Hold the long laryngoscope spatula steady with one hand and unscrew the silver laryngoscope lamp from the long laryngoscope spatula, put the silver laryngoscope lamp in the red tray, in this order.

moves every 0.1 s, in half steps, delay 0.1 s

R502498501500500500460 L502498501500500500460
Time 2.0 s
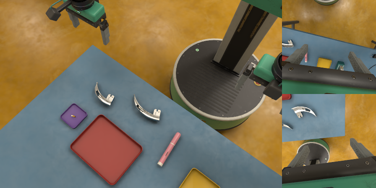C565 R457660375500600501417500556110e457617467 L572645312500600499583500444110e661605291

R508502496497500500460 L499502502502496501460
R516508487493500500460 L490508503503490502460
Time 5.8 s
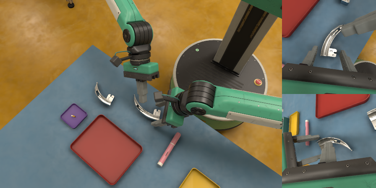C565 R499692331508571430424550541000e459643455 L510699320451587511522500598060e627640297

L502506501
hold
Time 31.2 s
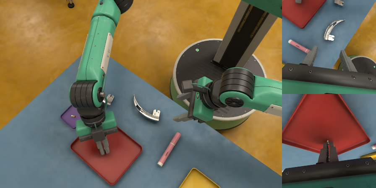C565 R469700291515586452596500528004e476652410 L526674317450586510521500598060e644627291

L532464496
L520478497
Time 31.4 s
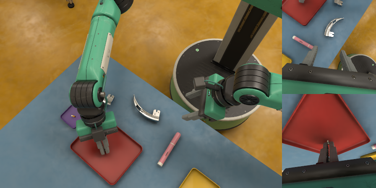C565 R469700291514586452596500528004e476652410 L531669316450586511521500598060e649624290

L510490500
hold
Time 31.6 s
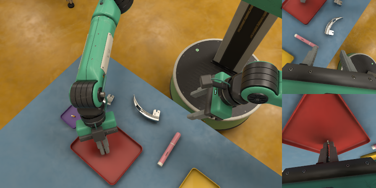C565 R469700291514586452596500528004e476652410 L534666315451586511521500598060e651623290

hold
hold
R502502501
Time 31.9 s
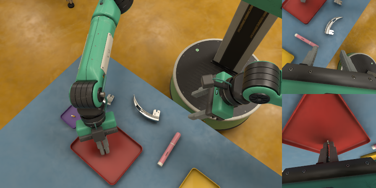C565 R469700291514586452596500528004e476652410 L534666315451586511521500598060e651623290

R502508501
R502510501
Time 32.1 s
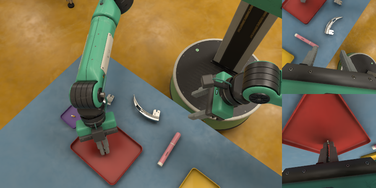C565 R469700291514586452596500529004e476652410 L534666315451586511521500598060e651623290

R502508501
R500508503
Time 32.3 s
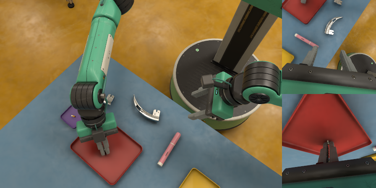C565 R469702291514586452596500529004e476653410 L534666315451586511521500598060e651623290

R502498501
hold
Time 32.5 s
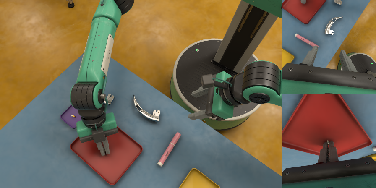C565 R469702291514586451596500529004e476653410 L534666315451586511521500598060e651623290

R502498501
hold
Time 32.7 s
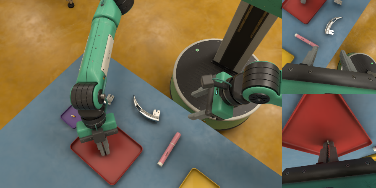C565 R469702291514586452596500529004e476653410 L534666315451586511521500598060e651623290

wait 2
R502496504
R502494504500500500510
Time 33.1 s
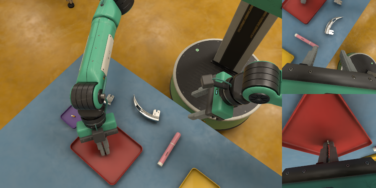C565 R469702291514586452596500528004e476653410 L534666315451586511521500598060e651623290

hold
hold
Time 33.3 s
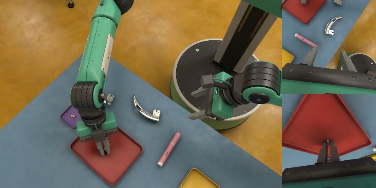C565 R469701291514586452596500528014e476653410 L534666315451586511521500598060e651623290

hold
R502494501
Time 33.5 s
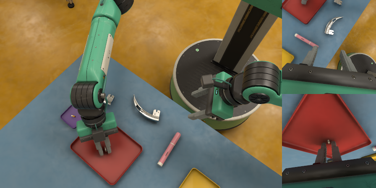C565 R469701291514586452596500528014e476653410 L534666315451586511521500598060e651623290

R502486501
R502472501
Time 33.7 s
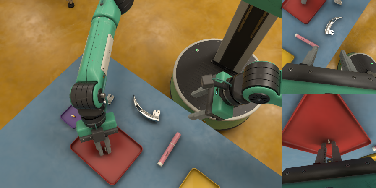C565 R469701291515586452596500528014e476653410 L534666315451586511521500598060e651623290

R500452503
R502434504500500500540
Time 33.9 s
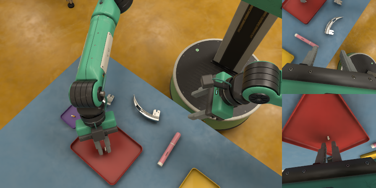C565 R469697291515586452596500528014e475652410 L534666315451586511521500598060e651623290

R510418510500500500540
R519412518500500500540
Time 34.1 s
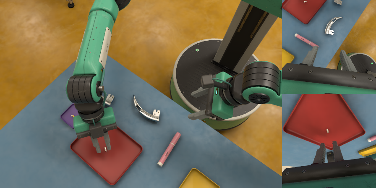C565 R469690292514586452596500528031e474649410 L534666315451586511521500598060e651623290

R528416527
R530428531
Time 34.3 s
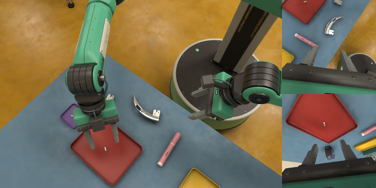C565 R471680294514586451596500528060e472645412 L534666315451586511521500598060e651623290

R526450526
R521470519
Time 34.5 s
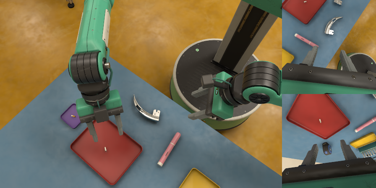C565 R474673297514586451596500528060e470642415 L534666315451586511521500598060e651623290

R513484509
hold
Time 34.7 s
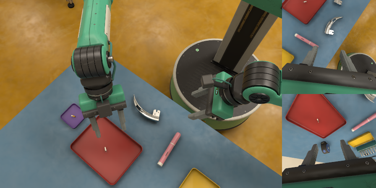C565 R476671299514586452596500528060e469641417 L534666315451586511521500598060e651623290

hold
hold
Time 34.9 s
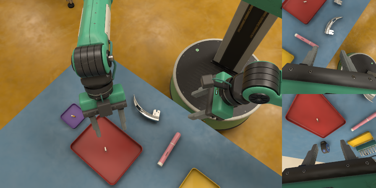C565 R476671298514586452596500528060e469641417 L534666315451586511521500598060e651623290

hold
hold
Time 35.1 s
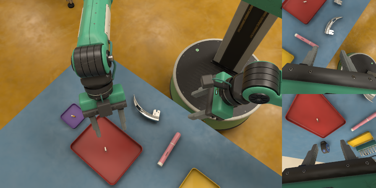C565 R476671298514586452596500528060e469641417 L534666315451586511521500598060e651623290

hold
hold
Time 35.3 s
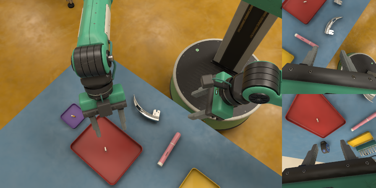C565 R476671299514586452596500528060e469641417 L534666315451586511521500598060e651623290

hold
hold
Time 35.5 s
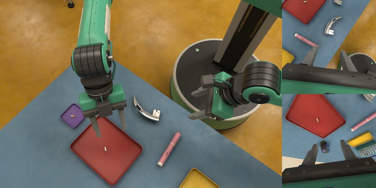C565 R476671299514586452596500528060e469641417 L534666315451586511521500598060e651623290

done
